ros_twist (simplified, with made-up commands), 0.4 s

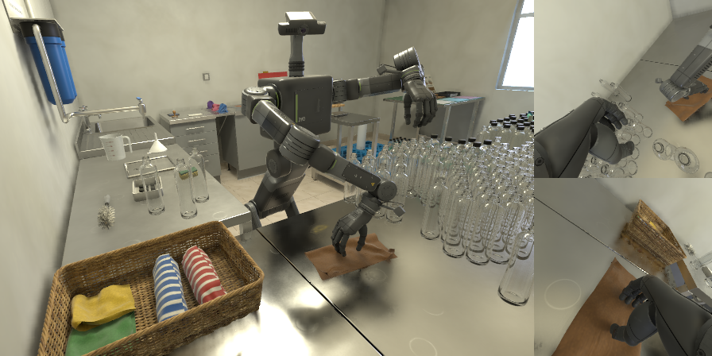R 456 -161 25, -2 -2 -100, -25 -97 2, 45, tips 15 16 124, 21 76 125, 4 77 126, -13 78 122, -27 80 109. L 429 148 393, 0 0 -100, -90 43 0, 31, tips 15 -24 124, 21 -70 125, 4 -70 125, -12 -70 122, -28 -72 109. Base. Camera 944 -806 604, -77 52 -38, 57 82 -4

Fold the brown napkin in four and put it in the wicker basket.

right_twist: {linear: {x: 0.001, y: 0.002, z: -0.019}, angular: {x: 0.01, y: -0.01, z: 0.00}}
right_gripper: {position: 0.045}
right_thumb: {thumb_x: 0.000, thumb_y: 0.000, thumb_z: 0.000}
right_index: {index_x: 0.000, index_y: 0.000, index_z: 0.000}
right_middle: {middle_x: 0.000, middle_y: 0.000, middle_z: 0.000}
right_ring: {ring_x: 0.000, ring_y: 0.000, ring_z: 0.000}
right_little: {little_x: 0.000, little_y: 0.000, little_z: 0.000}
left_twist: {linear: {x: 0.000, y: 0.000, z: 0.000}, angular: {x: 0.00, y: 0.00, z: 0.00}}
left_gripper: {position: 0.030}
left_thumb: {thumb_x: 0.000, thumb_y: 0.000, thumb_z: 0.000}
left_index: {index_x: 0.000, index_y: 0.000, index_z: 0.000}
left_middle: {middle_x: 0.000, middle_y: 0.000, middle_z: 0.000}
left_ring: {ring_x: 0.000, ring_y: 0.000, ring_z: 0.000}
left_little: {little_x: 0.000, little_y: 0.000, little_z: 0.000}
cmd_vel: {linear: {x: 0.000, y: 0.000}, angular: {z: 0.000}}
